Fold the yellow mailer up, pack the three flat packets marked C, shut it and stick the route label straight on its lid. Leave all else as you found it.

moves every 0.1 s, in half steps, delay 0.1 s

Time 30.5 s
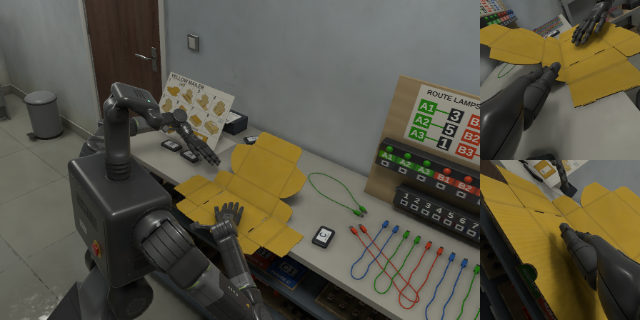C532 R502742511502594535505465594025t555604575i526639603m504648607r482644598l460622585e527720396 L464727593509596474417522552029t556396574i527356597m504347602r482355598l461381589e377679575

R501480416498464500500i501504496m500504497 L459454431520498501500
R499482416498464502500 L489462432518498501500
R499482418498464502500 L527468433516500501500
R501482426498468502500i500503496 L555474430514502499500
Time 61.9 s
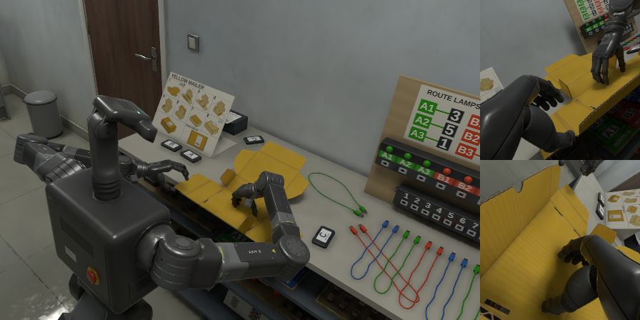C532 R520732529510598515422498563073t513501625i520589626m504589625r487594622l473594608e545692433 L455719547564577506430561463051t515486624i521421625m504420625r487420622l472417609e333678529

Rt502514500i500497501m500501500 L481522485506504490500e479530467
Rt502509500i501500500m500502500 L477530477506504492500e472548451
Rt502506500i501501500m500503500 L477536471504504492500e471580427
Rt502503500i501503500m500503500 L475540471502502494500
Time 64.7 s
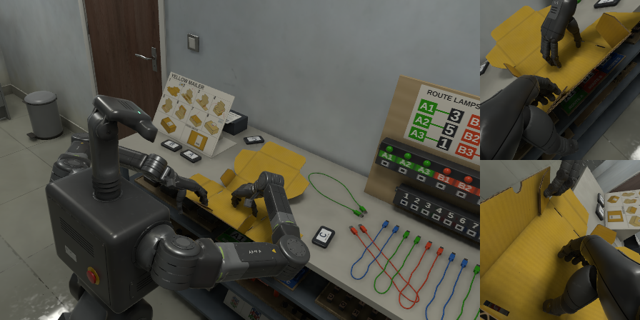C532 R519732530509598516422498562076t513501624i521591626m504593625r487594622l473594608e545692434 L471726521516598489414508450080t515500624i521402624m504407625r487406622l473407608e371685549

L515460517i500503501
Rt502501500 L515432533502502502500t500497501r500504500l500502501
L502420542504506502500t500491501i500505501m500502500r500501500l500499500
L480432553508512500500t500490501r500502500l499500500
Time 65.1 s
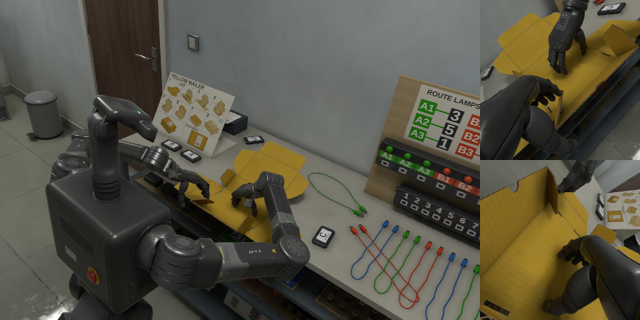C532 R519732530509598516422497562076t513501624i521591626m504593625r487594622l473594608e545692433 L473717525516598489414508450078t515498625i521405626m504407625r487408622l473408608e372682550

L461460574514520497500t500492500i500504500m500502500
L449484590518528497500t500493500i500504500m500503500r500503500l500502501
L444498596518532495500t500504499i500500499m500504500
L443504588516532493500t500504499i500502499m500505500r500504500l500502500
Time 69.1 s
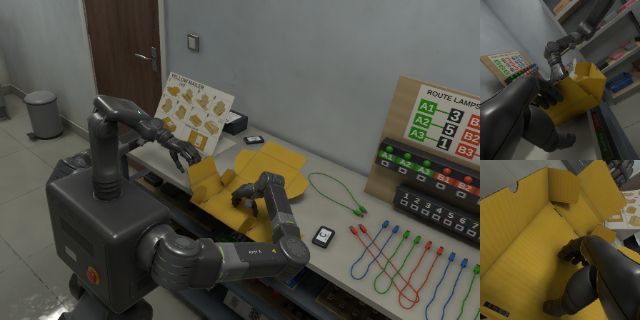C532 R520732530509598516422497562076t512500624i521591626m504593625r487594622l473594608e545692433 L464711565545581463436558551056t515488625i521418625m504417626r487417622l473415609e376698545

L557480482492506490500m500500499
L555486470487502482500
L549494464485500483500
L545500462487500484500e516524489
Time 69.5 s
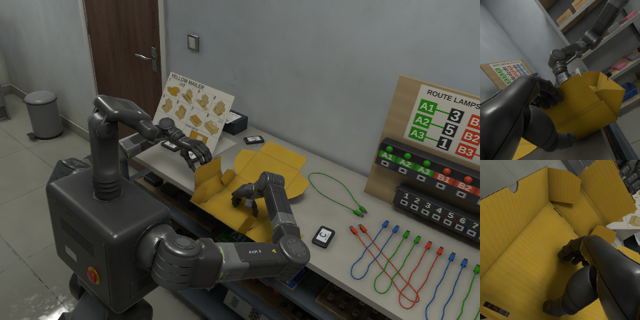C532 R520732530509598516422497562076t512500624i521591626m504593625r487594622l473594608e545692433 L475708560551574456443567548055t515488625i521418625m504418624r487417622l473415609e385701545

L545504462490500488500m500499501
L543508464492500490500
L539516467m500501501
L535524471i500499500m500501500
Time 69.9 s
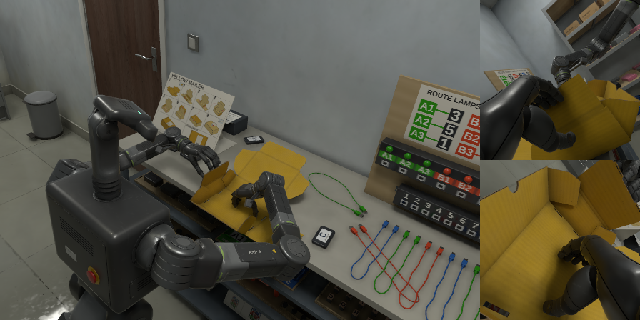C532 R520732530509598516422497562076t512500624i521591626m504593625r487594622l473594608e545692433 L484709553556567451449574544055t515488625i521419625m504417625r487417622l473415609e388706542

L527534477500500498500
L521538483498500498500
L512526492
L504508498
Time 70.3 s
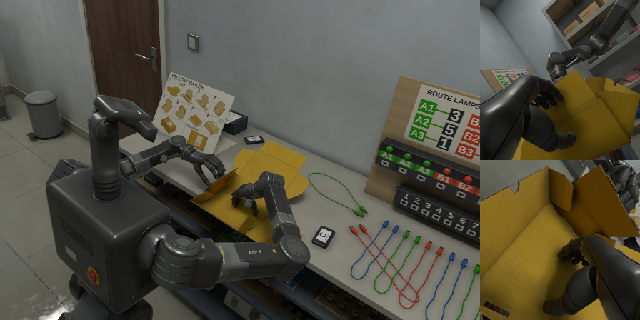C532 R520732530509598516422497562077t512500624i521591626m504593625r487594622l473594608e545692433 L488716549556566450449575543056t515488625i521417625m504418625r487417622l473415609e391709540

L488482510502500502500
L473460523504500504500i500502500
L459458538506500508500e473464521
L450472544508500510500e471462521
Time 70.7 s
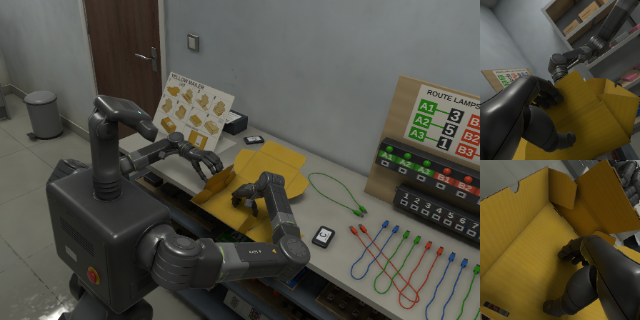C532 R520732530509598516422497562077t512500624i521591626m504593625r487594622l473594608e545692433 L484711552555568452448573544055t515488625i521419625m504418625r487417622l473415609e389707541

L446486548511500514500
L446494548513500516500i500499500
L448504548515500517500
L448510546517500519500
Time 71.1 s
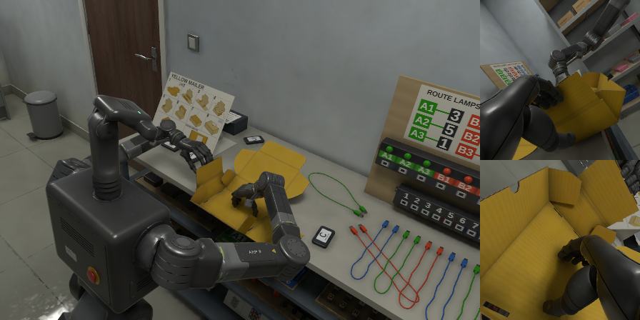C532 R520732530509598516422497562077t512500624i521591626m504593625r487594622l473594608e545692433 L473709562549576457442565549055t515488625i521419625m504418625r487417622l473415609e384700545

L448518546519500521500
R502518496 L448520544517500521500
R500492496498502502500 L447500540519500521500e478460513
R498458496500504502500t503501501 L449472532519500521500t500501500i500499500m500499500r500499500l500499500e473448515
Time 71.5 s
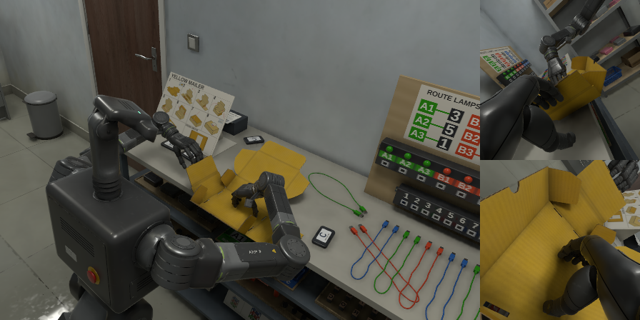C532 R520732529509599515422498563076t513501624i521592626m504593625r487594622l473594608e545691433 L460713573535588469432547557055t515488625i521418625m504418625r487417622l473415609e379693548

R502418492502506502500m500501500 L471442515523500525500
R509398484t501498500i500502500m500502500r500501500l500502499 L498426492523500527500t500502500i500498500m500498500r500498500l500498500
R521398475500502504500t500497500i500503500m500503500r500502500l500503499 L533424473527500525500t500503500i500497500m500497500r500498500l500498500
R527410475498502508500r500502500e516458489 L561438462527500521500i500498500m500498500
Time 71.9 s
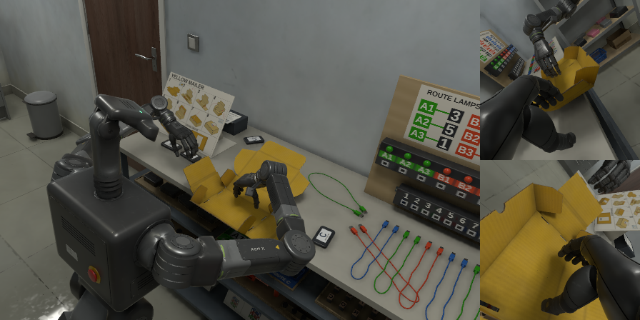C532 R521715527508598515424496565080t515500625i521594626m504595625r487595622l473594607e548684432 L458701574519597484426525563059t515490625i521416625m504416625r487415622l472413609e379682551

R531438477499504516500l499503499 L580466453527500513500t500503500i500497500m500497500r500497500l501500501
R533464481499506524500 L590490447528498505500l500498500
R533490483497508532500 L592512442526498501500t500503500i500496500m500496500r500496500l500497499e540502500
R533502483497510536500 L590522441522498499500i500498500m500498500r500498500e546502500
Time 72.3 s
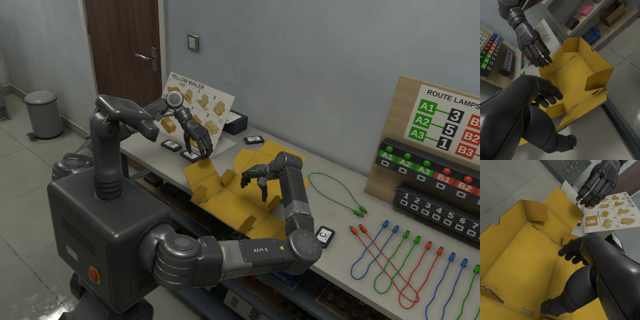C532 R527706524493599514428485568082t515498625i521595626m504596625r487596622l472597606e550682428 L475698565512599503424507565065t515493625i521413625m504413625r487412622l473412610e388679552

R531510483498510540500 L584534441514500499500t500504500i500497500m500497500r500497500l500495498
R533512483500510540500 L578546439508500498500
R533512483498510540500 L572556439504500498500t500503500i500497500m500497500r500497500l499494498
R533512483497510538500 L568560439t501502500m500497500r500497500
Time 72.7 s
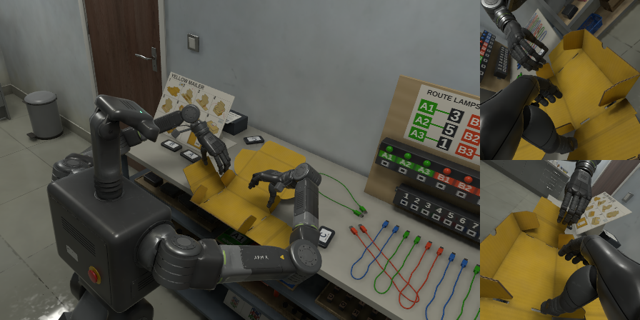C532 R533708521470594514438469572082t515498625i521595626m504596625r487596622l472597606e550687425 L490705555513599510424503565072t514497625i521410625m504410625r487409622l473411609e396681552

R531510485497510538500 L560568444t501503500i500497500l499495498
R529512485497510538500 L554574450t500502500m500498500r500498500
R529512483497510538500 L543582460
R527512483497510536500 L531584471e521536483
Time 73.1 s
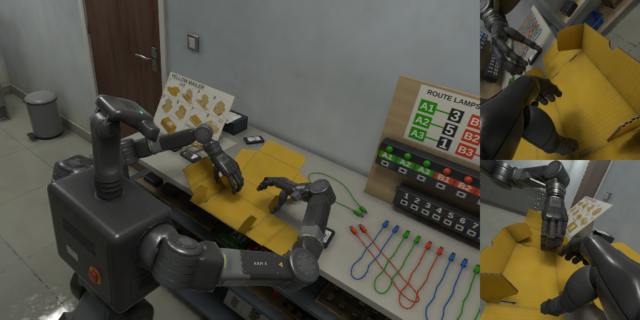C532 R539710517444581516456454577082t515498625i521595626m504596625r487596622l472597606e549693423 L503722544513599510424503565078t515499625i521407625m504407625r487406622l473408608e406691547

R520508489499506524500 L517578481
R506502496500502510500 L506562492
L498538498
hold
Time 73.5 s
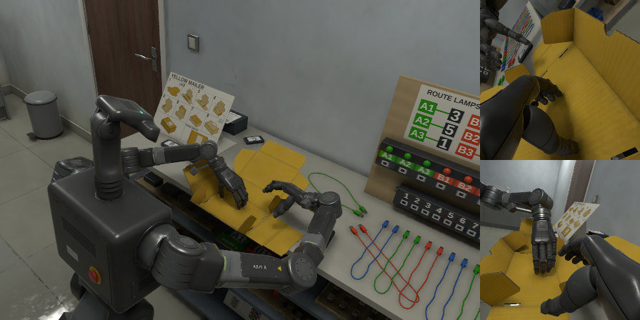C532 R542711516435574518464450578082t515498625i521595626m504596625r487596622l472597606e548695423 L506732541513598511424503565080t514502624i521407625m504407625r487406622l473408608e407695545

Lt502497500
Lt503497500
Lt503497501
Lt504496501i500501500
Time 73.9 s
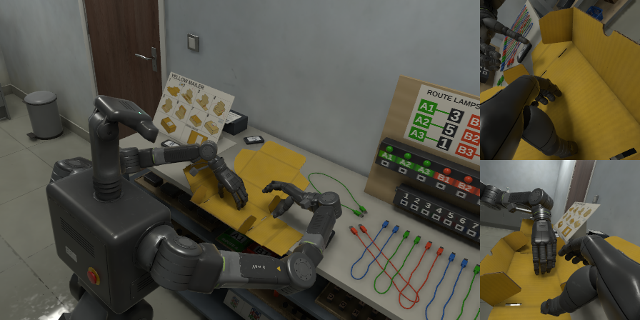C532 R541711516436574517463450578082t515498625i521595626m504596625r487596622l472597606e548695423 L506732541513598512424502565080t513501624i521406625m504407625r487406622l473408608e408695545

Ri500501499
Rt514508501i500508498m500503500r500501500 Lt504496501
Rt542530497i502522492m500518499r500509499l499502499
Rt556557481i504533484m500538492r499519496l496509495 Lt505495501
Rt540575462i505535477m501545482r497536485l492517489
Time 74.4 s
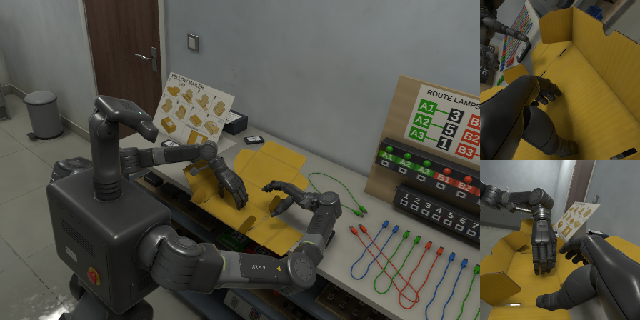C532 R541711516436575518463450578081t534508626i522605623m504602626r487599622l472597606e548695423 L506732541513598512424502565080t514501624i521406625m504407625r487406622l473408608e408695545

Rt499576454i503523482m501535479r496532484l490523481 Li499502500
Rt481550468i502512489r497525483l492519483 Lt505494501i499502501
Rt484522486i501506494m500508493r498513488l495510489
Rt491507496r499505494 Lt506494501
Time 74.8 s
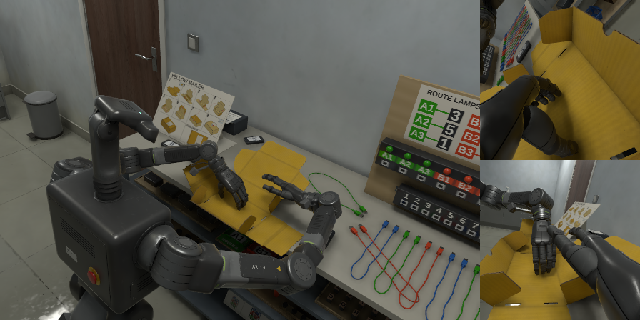C532 R541711516436575517463450578032t562600577i527641599m505651604r483642602l462620589e548695423 L506732541513598512424502565080t514501624i521406625m504407625r487406622l473408608e408695545

R500502504498500502500t495503499r500500499l499503497 L496524502t506494501i499503500
R499518514490504510500r500499500l499503497 Lt506493501
R497538528483508521500r500504495
R497552534479510527500t502500500l500502497
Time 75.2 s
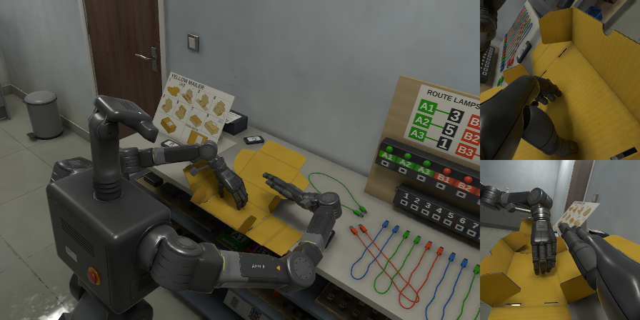C532 R541713517432572516467452581030t556604575i527644597m504654602r483640604l460623586e546696427 L506732541513598512424502565080t514502624i521406625m504407625r487406622l473408608e408695545

R497550532479510525500t501500500r499505494l500501498 Lt507492502
R493540516485508519500t498501500 Lt507491502
R486528501r500499500
R483518485502502496500t499500500r500503496l500502498e507518464
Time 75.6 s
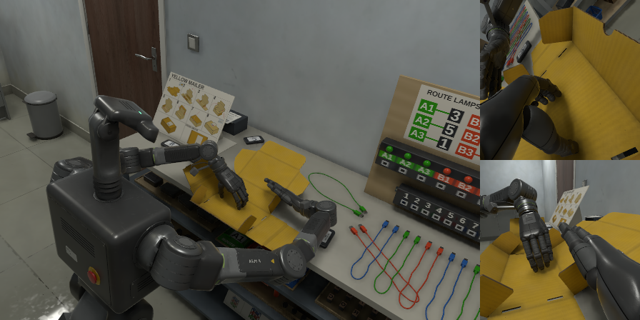C532 R540722522423563512479458588030t556604575i527644597m504654602r483642601l460622587e543698433 L506732541513598512424502565080t515501624i521407625m504407625r487406622l473408608e408695545

R479510477509498486500t499500500e512516448 Lt503494501m500501500
R479510471517496477500t501500500e512516440 Lt501491501i500505501m500503500
R477512471521494473500l499502498 Lt501485501i500508501m500504500
R477510471517494477500r499503495l499500499 Lt501484501
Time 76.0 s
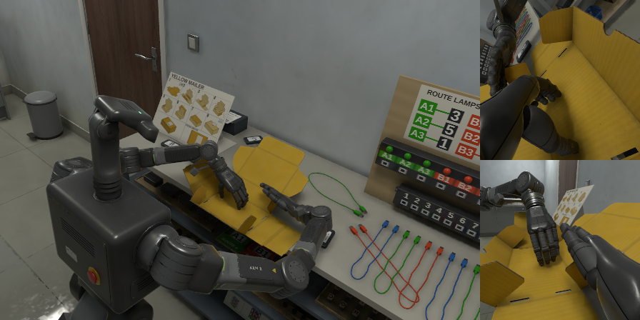C532 R537725518428568515475454585029t555604575i527644597m504654602r483643601l460623585e544702424 L506732541512598512424502565079t514501625i520407625m504408625r487406622l473407608e408695545

R475510471511496486500r499503495
R477510471506496494500r500499500 Lt502487501i501506500
R477512473502494498500 Lt502489501i501505500m500499500
R481514477r500499500 Lt502492500i501503500
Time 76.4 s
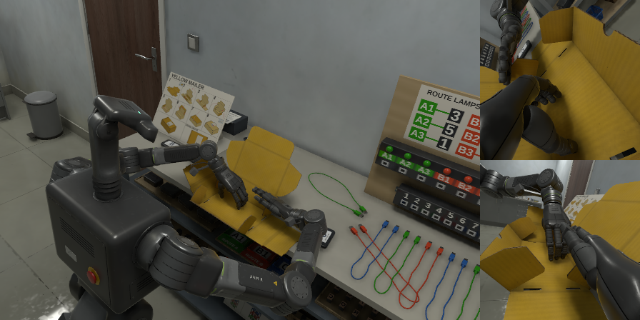C532 R532727511437575520466449579030t556604575i527644597m504654602r483641603l460623585e545705412 L506732541513598512424502565076t513500625i520409625m504411625r487406622l473407608e408695545

R483514481498496502500r499505494l499500499 Lt502493500i501502500m500498500
R487514482496496502500l499500499 Lt502494500i501501500
R487514486l498500499 Lt502495501i501500501m500498500
R494512492r500504495l498499499
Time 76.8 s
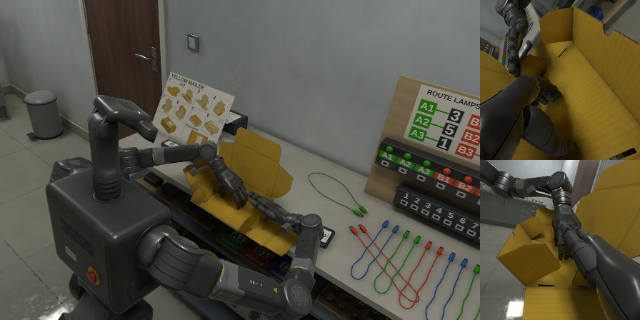C532 R529728507436575519463449578030t556604575i527644597m504654602r482641602l461623585e545707409 L506732541513598512424502565078t513501624i520409625m504409625r487406622l473407608e408695545

R498510498l498500498 Lt502496501i501499500
Rl497500497
Rl497501496 Lt502497501
Rl497501496
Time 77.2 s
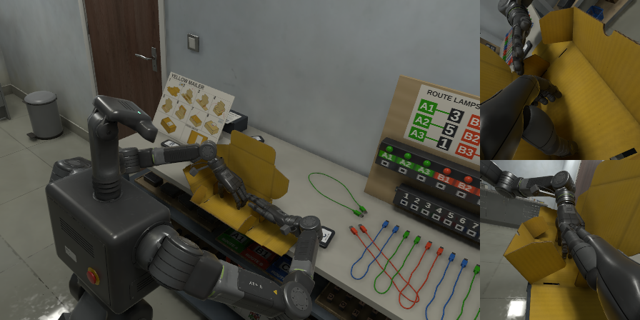C532 R528729506436575519463449577030t556604575i527644597m504654602r483642601l461624584e545707408 L506732541513598512424502565078t513501624i520409625m504408625r487406622l473407608e408695545

Rl498500499
hold
Rl500498503
R498502500
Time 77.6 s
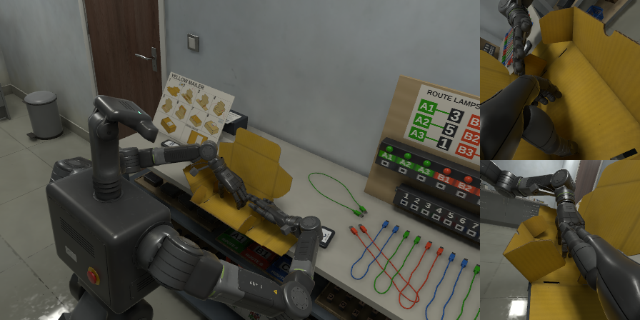C532 R528729506436575518463449578030t556604575i527644597m504654602r483642601l458625580e545707408 L506732541513598512424502565078t513502624i520409625m504408625r487406622l473407608e408695545

R496506496l501497504
R496506496
R498504498l500497504 Li501501500m500502500r500503500l500501500
L494504500t502489501i500504501m500504500
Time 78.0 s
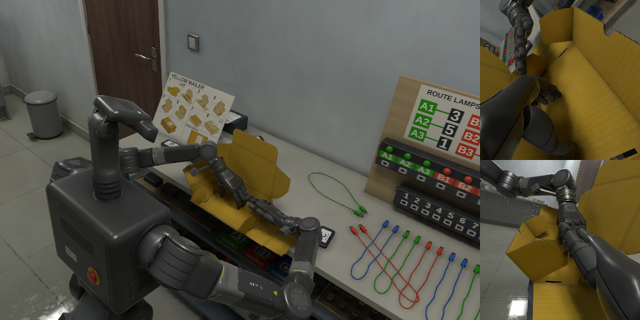C532 R527730505436575518463449578030t556604575i527644597m504654602r483642601l460624582e545707407 L506732541513598512424502565078t513502624i520409625m504408625r487406622l473407608e408695545

Rl500498503 L496472496t502479501i500510501m500507500r500504500l500501501
Rl500498503 L487436484t503466498i500518500m500509500
Rl499497504 L475408469t503464493i500520498m501511499r500503500l499500500
Rl498497504 L458416450t500513499i501493499m500498500
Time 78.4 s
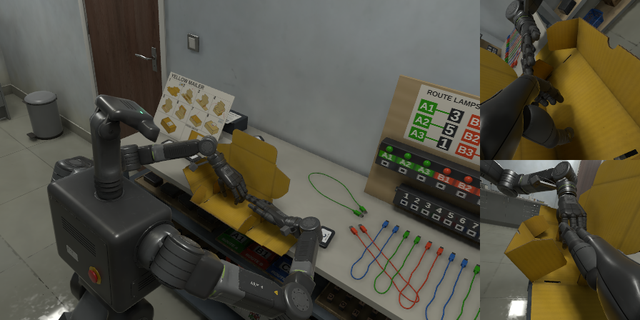C532 R528730506436575519463449578030t556604575i527644597m504654602r483642601l461624583e545707407 L504722538513599511424503565031t516468623i520427625m504419625r487411622l473409609e406691547

L450432436t499520502i501490501m500498501r500505500l500502501
Rl497498502 L447460424t499519502i501493500m500500501r500507500l500505500e462486511
Rl498497504 L447480410i500501500m500502500r500505500l500502500
L448502402500500498500t500505500i500497500m500497500r500498500l500499500
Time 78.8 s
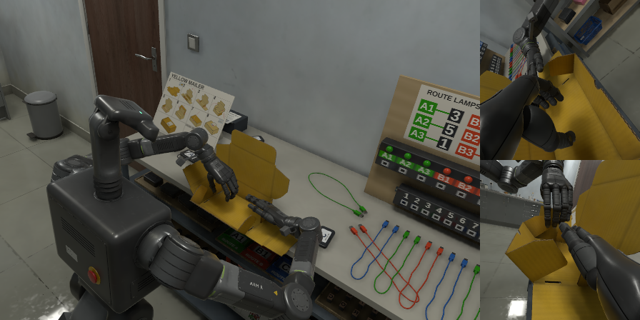C532 R528730505436575519463449578030t556604575i527644597m504654602r483642601l461624584e545707407 L495713525513598511424503565054t515487624i521418625m504418626r487417622l473414610e401689549

Rl498497504 L452516400500500494500
Rl497497503 L460534405498502488500m500497500
R498506500l497498502 L470550407497504482500
L483562421497506480500
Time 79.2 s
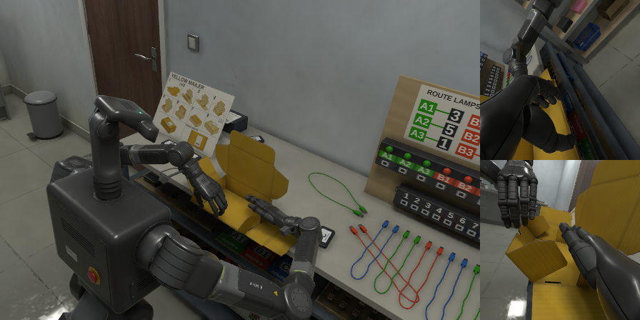C532 R528729505436575519463449577030t556604575i527644597m504654602r483642601l461623585e545707407 L487717505519598511425508565062t515492624i521415626m504414626r487414622l472411609e394693548

Rl497497502 L492566434497506478500
Rl497497502 L505560466495504484500
Rl497496503 L518550497496502492500
Rl498496504 L527526525494500500500
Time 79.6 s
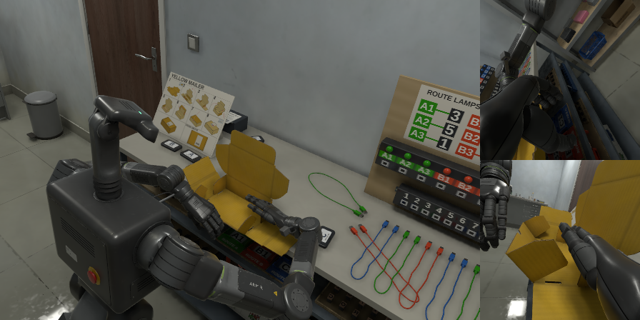C532 R527730505436575519463449578030t556604575i527644597m504654602r483642601l460622585e545708407 L487731495532594508428519567062t515492624i521415626m504414626r487414622l472412609e388705543

L529502533488500508500
L529482533486500511500
Rl498496504 L527478533490500508500l500502500
R500510502500500498500l498497504 L525482531494500504500
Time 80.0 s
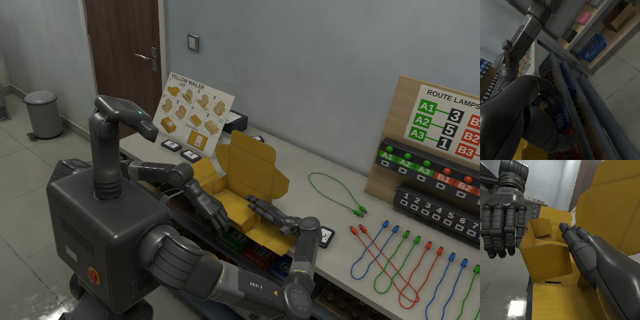C532 R527730505436575519463449577030t556604575i527644597m504654602r483642601l460621586e545707407 L493730501527596500428520566062t515492624i521415626m504414626r487414622l474413610e393703544

R502518504508500490500 L523486529l499500499
R504524504511500484500l498498502e498502496 L519490521l498498499
R506526504513500481500l497498502e498502494 L508494510
R506526506513500481500r500499500l498498501e498506494 Ll498500500
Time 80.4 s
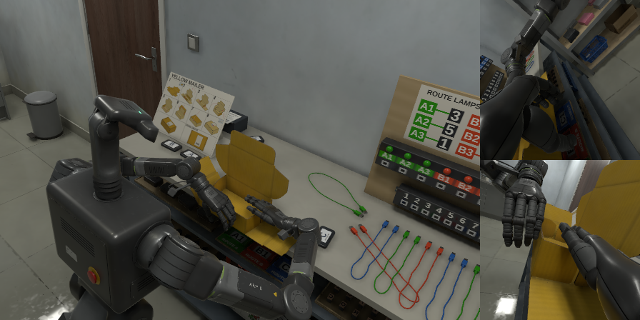C532 R529732506444579525458446573030t556604575i527644597m504654602r483642601l460622586e544708406 L496728505526597499427520566063t515492624i521415626m504414626r487414622l474413609e395701544

R506526506513500481500r500503496l498498502
R504522504508500488500
R502514502502500496500 L500498502i500499500l498498500
L488494494i500500499l499500501
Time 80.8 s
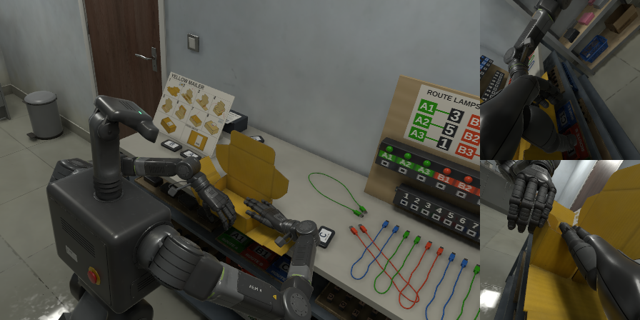C532 R530735508453581534451444567029t556604574i527644597m504654602r483642602l459624584e544709405 L496728505526597500427520566063t515492624i521414626m504414626r487414622l473413609e396701545

Rl499496504 L469484483498500500500i500499500m500501500l499499500
L448474498494500500500t500497500i500501500r500501500
Rl499496504 L431470531488500500500t500499500
L420468563484502499500t500497500i500502500l501501500
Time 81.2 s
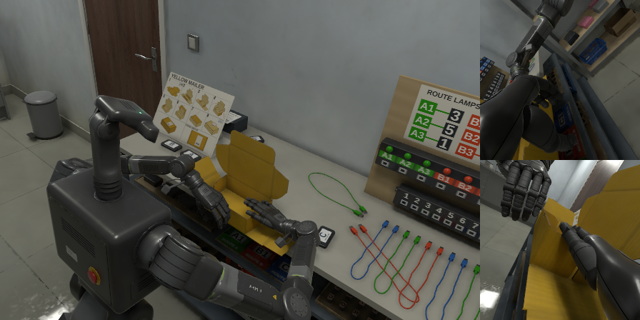C532 R530735508453581534451444567029t556604574i527644597m504654602r483642601l459622585e544709405 L487723506526596496427522565061t515490624i521415625m504415626r487414622l472412609e386699546

Rl500497504 L419468575482502499500t499500500i500501500
L419470581480502499500t500498500i500501500m500501500r500501500e406468496
L419472581480502499500t500500499l500501500
L419476583482500499500t500498500i500501500r500502500
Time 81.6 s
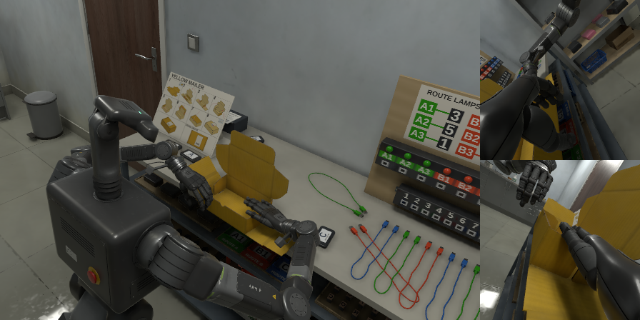C532 R530735508453581534451444567029t556604574i527644597m504654602r483642601l460623585e544709405 L471717521528595483429532562058t515489624i521416625m504415626r487415622l473414609e367694545

Rt499499501 L419484581484500497500t500499500m500501500r500501500
L421494583486502495500t500500501i500502500m500502500r500501500l500501500
L421504585486502493500i500501500m500501500
Rt501499501l500497503 L423512587488500490500i500501500m500501500r500501500
